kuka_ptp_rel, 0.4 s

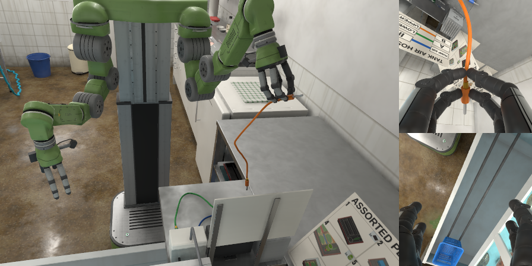R joints 20 -23 84 57 105 165 58, 443 -328 981, -1 0 -100, 90 44 0, 126, tips 18 -74 147, 18 74 147, -18 74 147, -18 -74 147. L joints 12 34 94 21 93 163 30, 577 354 1349, 44 31 -84, -57 82 0, 0, tips 18 8 145, 18 -6 145, -18 -11 146, -18 12 146. Torso joints 740. Base. Camera 1242 -55 1694, -80 22 -55, 21 97 8

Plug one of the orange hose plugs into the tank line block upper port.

; hold
